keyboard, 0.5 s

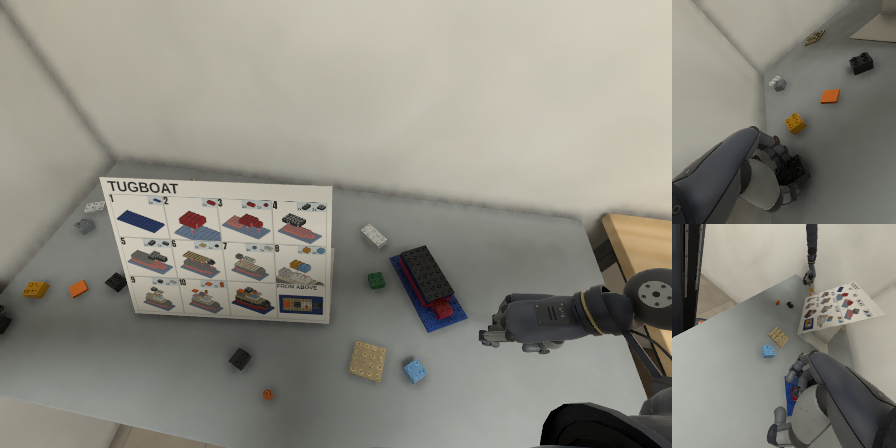R 291 553 161, 0 100 1, -99 0 14, 22, tips 17 21 106, 17 72 107, 6 43 74, -10 40 66, -21 39 59. L -725 646 236, 0 100 3, -2 3 -100, 29, tips 15 -23 125, 24 -67 126, 6 -67 126, -10 -40 66, -22 -39 59. Base. Camera 666, 0 79 61, 100 0 0

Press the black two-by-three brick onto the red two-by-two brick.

L> x18 thumb 3 -24 -9 index -2 12 -4 middle -1 12 -4 ring 0 0 -5 little 1 0 -5
